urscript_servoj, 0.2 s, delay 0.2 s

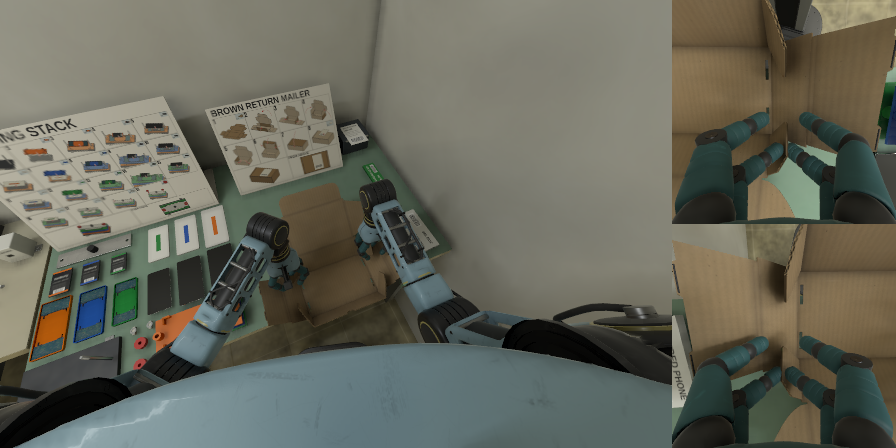R joints 11 -2 -14 87 1 -108 -90, 410 -154 919, -17 -4 -99, -25 97 0, 31, tips 18 -24 131, 19 24 131, -19 8 128, -19 -8 128. L joints 6 8 -31 99 18 -106 -42, 347 95 919, -17 -4 -99, -25 97 0, 30, tips 19 23 131, 19 -23 131, -19 -8 128, -19 8 128. Torso joints 894. Base. Head -7 59. Camera 120 -8 1578, 51 -6 -86, -12 -99 0
servoj([0.1940, -0.0358, -0.2463, 1.5257, 0.0121, -1.8932, -1.5686]) # right
rq_move(184) # right
set_thumb([0.018, -0.024, 0.131]) # right
set_index([0.019, 0.024, 0.131]) # right
set_middle([-0.019, 0.008, 0.128]) # right
set_ring([-0.019, -0.008, 0.128]) # right
servoj([0.0981, 0.1454, -0.5351, 1.7317, 0.3071, -1.8545, -0.7344]) # left
rq_move(186) # left
set_thumb([0.019, 0.023, 0.131]) # left
set_index([0.019, -0.023, 0.131]) # left
set_middle([-0.019, -0.008, 0.128]) # left
set_ring([-0.019, 0.008, 0.128]) # left
set_torso([0.894])
set_base([0.000, 0.000, 0.0000])
set_head([-0.1192, 1.0296])

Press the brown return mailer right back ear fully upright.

servoj([0.1492, -0.0146, -0.3029, 1.5785, 0.0183, -1.9059, -1.6338]) # right
rq_move(183) # right
set_middle([-0.019, -0.003, 0.123]) # right
set_ring([-0.019, 0.005, 0.122]) # right
servoj([0.1069, 0.1390, -0.6027, 1.7238, 0.3049, -1.8618, -0.7867]) # left
rq_move(185) # left
set_thumb([0.019, 0.024, 0.131]) # left
set_middle([-0.019, 0.004, 0.122]) # left
set_ring([-0.019, -0.005, 0.122]) # left
set_base([0.000, 0.000, -0.0001])
